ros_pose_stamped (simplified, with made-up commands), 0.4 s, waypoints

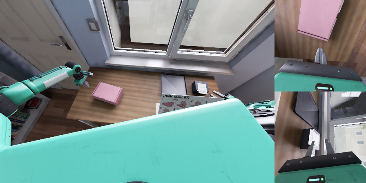R 363 -719 142, 91 29 -29, 28 9 96, 34. L 650 305 170, 0 1 -100, -92 40 1, 0. Base. Head -12 60. Camera 120 -16 857, 49 -10 -87, -21 -98 0
right_pose: {position: {x: 0.3634, y: -0.7191, z: 0.1416}, orientation: {x: 0.473, y: 0.649, z: 0.480, w: 0.352}}
right_gripper: {position: 0.0338}
left_pose: {position: {x: 0.6502, y: 0.3052, z: 0.1696}, orientation: {x: -0.547, y: 0.837, z: 0.004, w: 0.001}}
left_gripper: {position: 0.0000}
base: {forward: 0.0000, left: 0.0000, turn_left: 0.000}
head: {pan: -0.210, tilt: 1.049}

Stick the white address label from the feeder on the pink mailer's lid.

right_pose: {position: {x: 0.3724, y: -0.7166, z: 0.0970}, orientation: {x: 0.518, y: 0.603, z: 0.522, w: 0.309}}
left_pose: {position: {x: 0.6504, y: 0.3053, z: 0.1694}, orientation: {x: -0.547, y: 0.837, z: 0.004, w: 0.001}}
left_gripper: {position: 0.0001}
base: {forward: 0.0001, left: 0.0001, turn_left: 0.000}
